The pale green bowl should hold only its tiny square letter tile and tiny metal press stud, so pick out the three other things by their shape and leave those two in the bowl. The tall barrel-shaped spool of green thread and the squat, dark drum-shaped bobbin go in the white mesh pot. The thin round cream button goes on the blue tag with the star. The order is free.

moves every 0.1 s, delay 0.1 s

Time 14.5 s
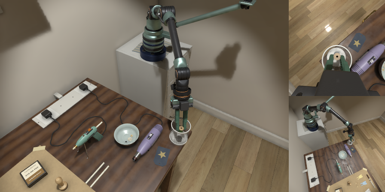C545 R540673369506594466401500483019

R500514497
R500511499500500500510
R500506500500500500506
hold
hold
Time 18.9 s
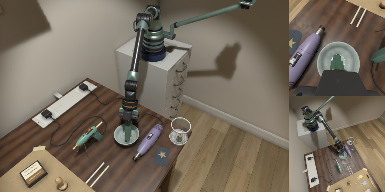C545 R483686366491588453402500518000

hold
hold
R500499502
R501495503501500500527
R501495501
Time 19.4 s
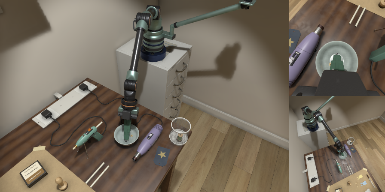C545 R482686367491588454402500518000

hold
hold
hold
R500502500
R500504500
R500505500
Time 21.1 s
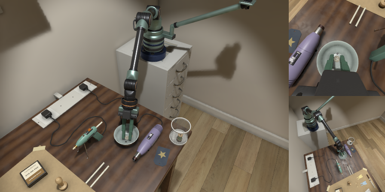C545 R482685367491588454402500518018

R516466491498497500500
R529473483496495501500
R541484475494493501500
R547492472493492501500
R548498472493492501500
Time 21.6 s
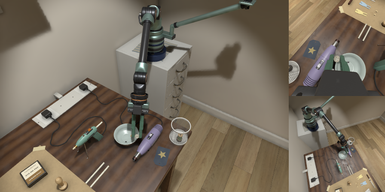C545 R497672358495585447400500509018

R544509474494493500500
R539518477495494500500
R529519484496495500500
R518514490497497500500
R510507495
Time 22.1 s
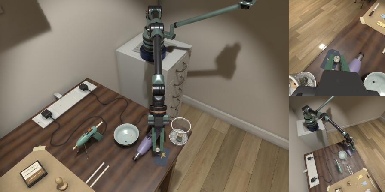C545 R517678347501580440400500498018

hold
hold
hold
R499507501
R499514502501500500500
R500516502502500500500
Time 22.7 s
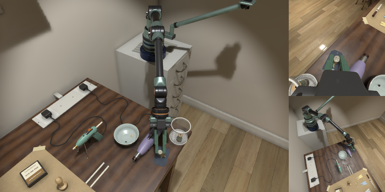C545 R518680347502579439400500498018

R500515502502500500500
R500513502
R500510501501500500510
R500505500501500500507
hold
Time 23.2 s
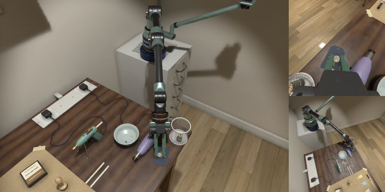C545 R518688348502581441400500498018

R500500500
hold
hold
R500493500
R500484500
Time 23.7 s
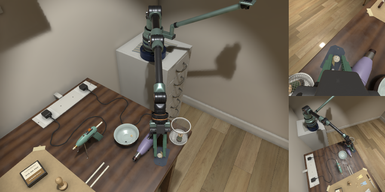C545 R518688348502581442400500498025

R500472500
R500463502
R500456506502500500500
R500454509504500500540
R500456511505500500540
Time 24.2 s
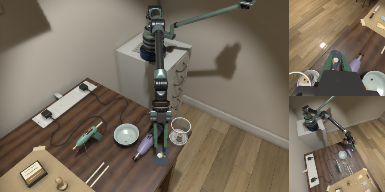C545 R518669349502582443400500498025

R500461512505500500540
R500471510504500500540
R500481506503500500522
R500491503
hold
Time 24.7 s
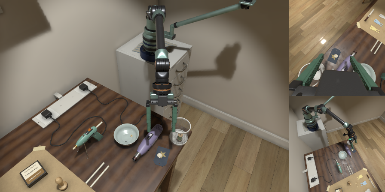C545 R518652354501586449400500498080

hold
hold
hold
hold
hold
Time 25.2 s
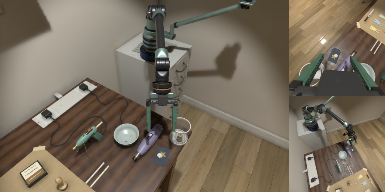C545 R518652354501586449400500498080

hold
hold
hold
hold
hold
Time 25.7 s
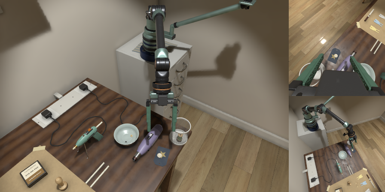C545 R518652354501586449400500498080

done
